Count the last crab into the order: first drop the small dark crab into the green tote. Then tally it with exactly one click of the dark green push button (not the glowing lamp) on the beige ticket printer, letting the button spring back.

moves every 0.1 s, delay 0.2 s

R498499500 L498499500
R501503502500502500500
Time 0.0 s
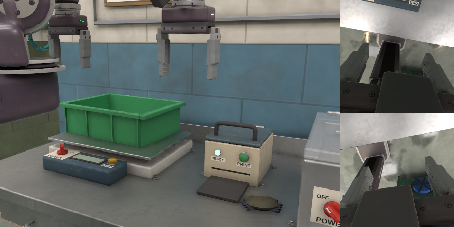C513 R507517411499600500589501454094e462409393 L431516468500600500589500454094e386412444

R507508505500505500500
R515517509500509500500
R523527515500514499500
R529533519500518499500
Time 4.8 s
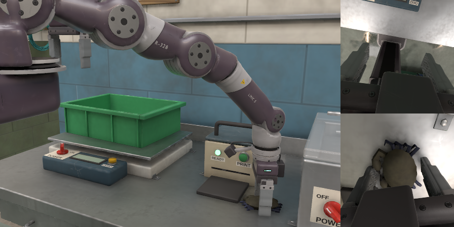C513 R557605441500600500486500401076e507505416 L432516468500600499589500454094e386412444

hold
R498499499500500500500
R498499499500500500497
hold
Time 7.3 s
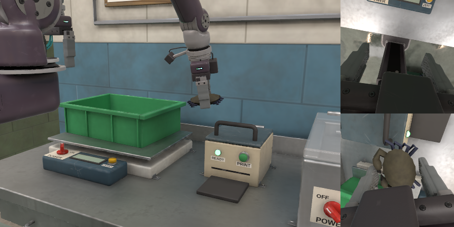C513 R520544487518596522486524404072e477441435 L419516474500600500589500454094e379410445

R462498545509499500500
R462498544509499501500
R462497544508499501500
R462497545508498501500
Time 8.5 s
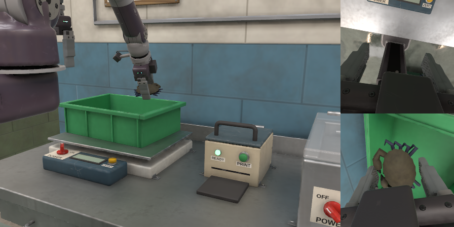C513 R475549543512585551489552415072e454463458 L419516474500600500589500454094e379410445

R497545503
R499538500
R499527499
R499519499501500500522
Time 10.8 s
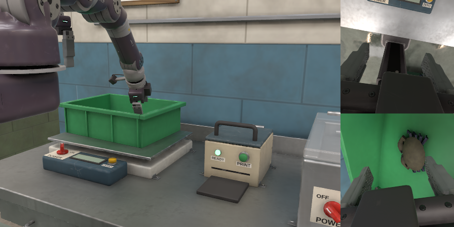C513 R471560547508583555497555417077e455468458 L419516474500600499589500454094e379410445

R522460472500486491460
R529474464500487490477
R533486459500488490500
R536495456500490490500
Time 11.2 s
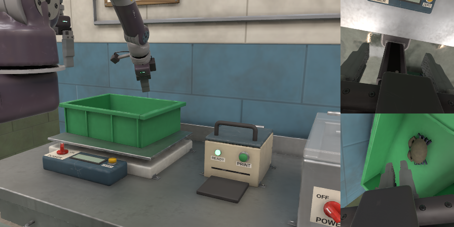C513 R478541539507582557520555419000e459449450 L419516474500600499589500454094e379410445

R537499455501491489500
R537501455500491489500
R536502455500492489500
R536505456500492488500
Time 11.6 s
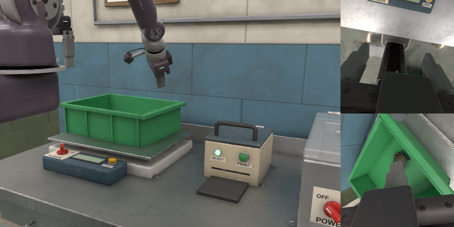C513 R494538520511580559540551424000e465446436 L419516474500600499589500454094e379410445

R536509456499492488500
R535514457499492487500
R534518458499492487500
R533522460498493487500 L499499499
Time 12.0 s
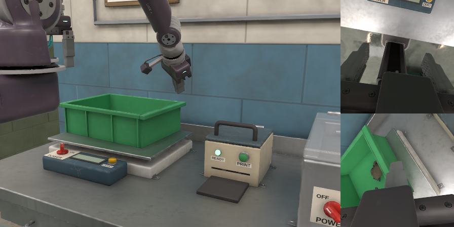C513 R510541502517578561557542430000e468453421 L419516474500600499589500454094e379410445

R532526462498493487500e509526481 Le500500501
R530530464498493487500e512526485 Le501500500
R529534465498493488500e514527488 Le501500500
R527536467497493488500e515528490 Le500500501
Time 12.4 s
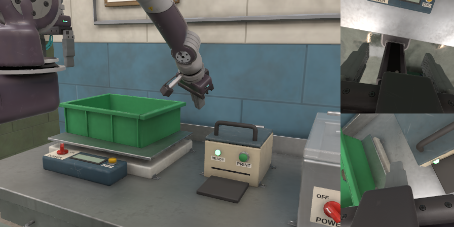C513 R524552485524575562572529437000e472464412 L419516474500600499589500454094e379410445

R526537468497494488500e515530491 Le501500500
R526537468497494488500e516531490 Le501500500
R526537469497494488500e518532491 Le501500500
R524535477497495489500e519531495 Le501500500
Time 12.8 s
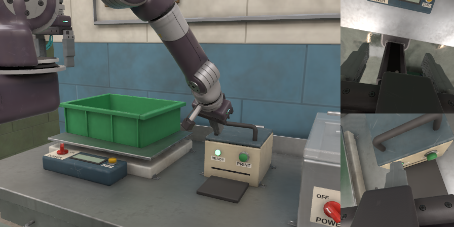C513 R536568471530573562582513445000e479477408 L419516474500600500589500454094e379410445

R522532486497495491500e519529499 Le501500500
R517523498e517522503 Le501500500
R510513507500499499500e512515506 Le500500501
R504505507
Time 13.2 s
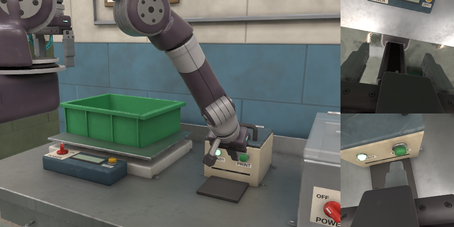C513 R546582463534571562588500452000e487489407 L419516473500600500589500454094e379410445

hold
hold
hold
hold
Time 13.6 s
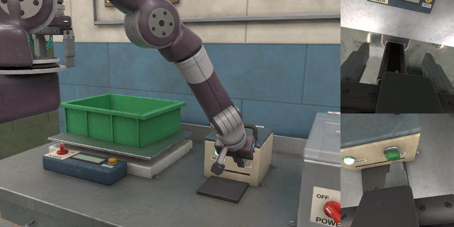C513 R548585465534571562588500452000e489491408 L419516474500600500589500454094e379410445

hold
R498499501
hold
hold
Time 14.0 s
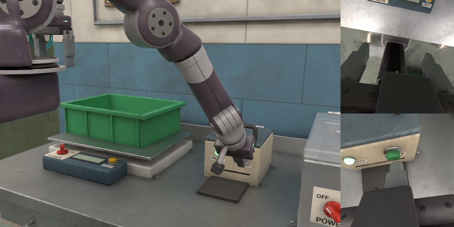C513 R548585465534571562588500452000e489491408 L419516474500600500589500454094e379410445

hold
R499498501
R500499503
R500499505
R501499505
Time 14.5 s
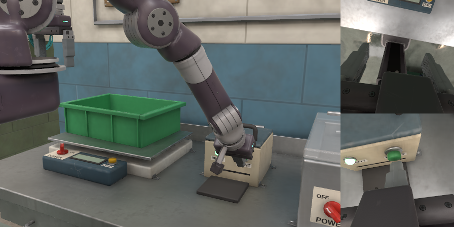C513 R548585466534571562588500452000e489491409 L419516474500600500589500454094e379410445

R501499504
R501499504
R502499506
R499499500
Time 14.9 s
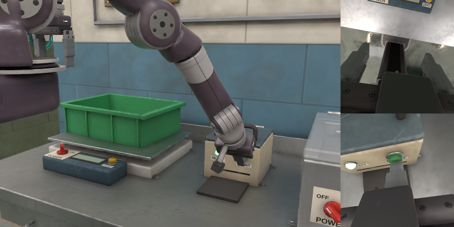C513 R549585467534571562588500452000e489491410 L419516473500600500589500454094e379410445

hold
hold
hold
hold
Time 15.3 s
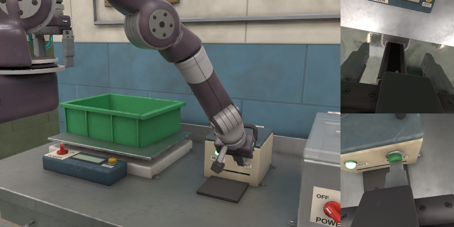C513 R549585467534571562588500452000e489491410 L419516474500600500589500454094e379410445

R499499501
hold
R497499497
R494499490500500500540
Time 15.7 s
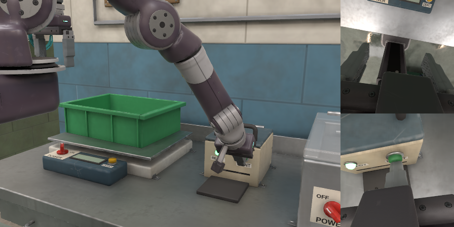C513 R549585467534571562588500452000e489491410 L419516473500600500589500454094e379410445

R489494480500500500540
R482487469500500500540e491479483 Le500500500
R481476467500499500540e494466483 Le500500500
R484465472500499500536e497457487 Le500500499
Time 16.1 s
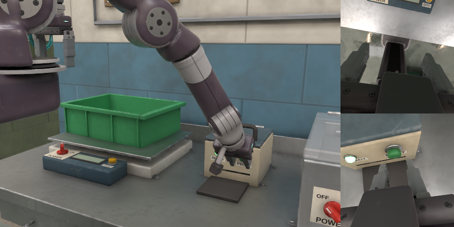C513 R546584461534571562588500452054e486487405 L419516474500600499589500454094e379410445

R488466481500500500500e499460491 Le500501501
R492476489e501471495 Le501501500
R496487495e501485498
R498494498e501494499
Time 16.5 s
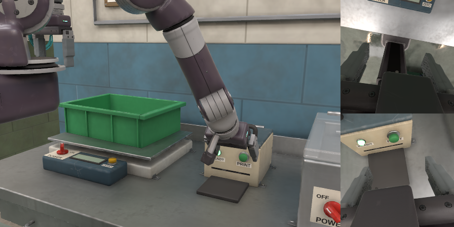C513 R540571451534571562588500452094e485471400 L419516473500600500589500454094e379410445

Re501499500
hold
hold
hold
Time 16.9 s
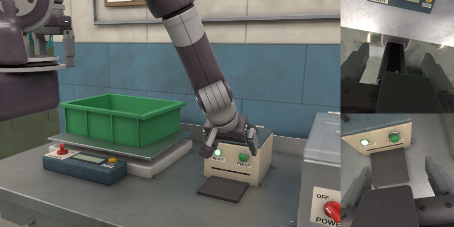C513 R540569450533571562588500452094e485469400 L419516474500600500589500454094e380409445

hold
R498498499
hold
hold
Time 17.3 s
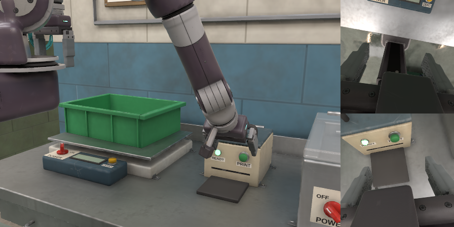C513 R540569450533571562588500452094e485469400 L419516474500600500589500454094e379409445

hold
hold
hold
hold
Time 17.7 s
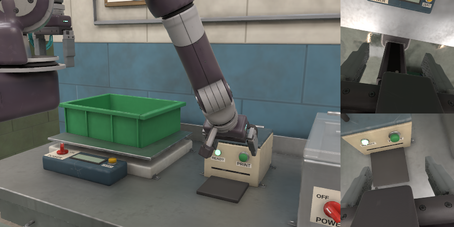C513 R539569450533571562588500452094e485469400 L419516474500600500589500454094e379409445

hold
hold
hold
hold
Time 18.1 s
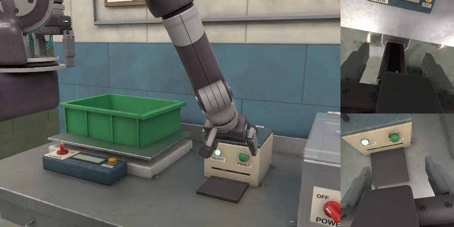C513 R540569450533571562588500452094e485469400 L419516474500600500589500454094e379409445

done
